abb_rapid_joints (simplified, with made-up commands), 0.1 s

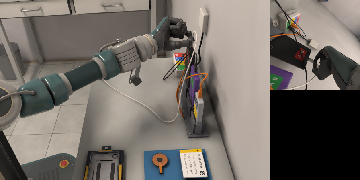R joints 6 45 -19 100 -73 -5 33, 624 -269 203, 94 -34 -4, 34 93 9, 0, tips 16 40 107, 19 53 109, 7 46 62, -10 43 56, -22 42 50. Torso joints 836. Base. Camera 253 -897 597, 22 75 -63, 94 -33 -6
MoveAbsJ [5.5,45.0,-19.3,100.3,-73.4,-4.5,32.7], v10, fine, tool0;
g_MoveTo 0.0;
Set_thumb [15.7,39.8,106.6];
Set_index [18.9,52.6,109.1];
Set_middle [6.8,45.7,62.3];
Set_ring [-9.8,43.4,55.5];
Set_little [-21.7,41.8,50.3];
Set_torso [836.5];
Set_base [0.0,0.0,0.0];

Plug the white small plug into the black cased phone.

MoveAbsJ [5.0,44.1,-18.8,99.7,-74.2,-3.7,32.7], v80, fine, tool0;
g_MoveTo 0.4;
Set_thumb [19.6,57.3,94.5];
Set_index [23.0,34.6,95.2];
Set_middle [6.8,45.7,62.4];
Set_ring [-9.9,43.5,55.4];
Set_little [-22.1,41.8,50.1];
Set_base [0.0,-0.1,0.0];
